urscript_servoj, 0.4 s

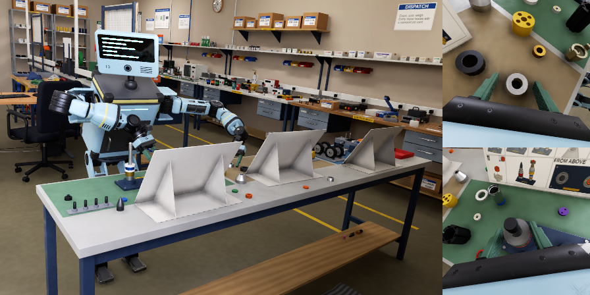R joints 134 35 -112 117 -128 50 72, 561 -67 928, 60 34 -73, 49 -87 -1, 55. L joints 108 79 -97 87 -47 51 -74, 523 434 837, 34 -60 -73, -87 -49 0, 73. Torso joints 377. Base. Camera 2012 -873 1438, -75 62 -25, 62 78 9
servoj([2.3344, 0.6101, -1.9537, 2.0433, -2.2369, 0.8758, 1.2523]) # right
rq_move(127) # right
servoj([1.8816, 1.3772, -1.6925, 1.5215, -0.8252, 0.8898, -1.2956]) # left
rq_move(87) # left
set_torso([0.377])
set_base([0.000, 0.000, 0.0000])

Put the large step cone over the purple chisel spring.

servoj([2.3246, 0.6101, -1.9568, 2.0438, -2.2495, 0.8755, 1.2569]) # right
rq_move(151) # right
servoj([1.9037, 1.3778, -1.7206, 1.5261, -0.8210, 0.8811, -1.2932]) # left
